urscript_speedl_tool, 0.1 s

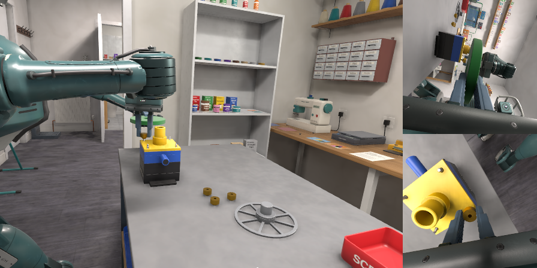R -175 188 784, 0 100 -1, -100 0 0, 23. L -222 183 1037, 34 -1 -94, 1 -100 1, 16. Base. Camera 323, 1 22 97, 100 -6 0

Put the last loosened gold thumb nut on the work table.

speedl(in_tool([-0.001, 0.001, -0.040, 0.00, 0.00, 0.00]), a=5) # right
rq_move(255) # right
speedl(in_tool([0.000, 0.000, 0.000, 0.00, 0.00, 0.00]), a=5) # left
rq_move(224) # left
set_base([0.000, 0.000, 0.00])
